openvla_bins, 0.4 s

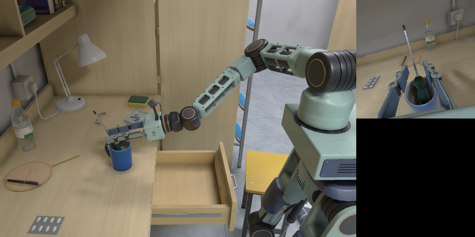R -230 59 1089, -97 21 11, -1 -50 87, 41. Camera 868, 0 -87 -50

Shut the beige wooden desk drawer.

139 124 126 128 128 128 77
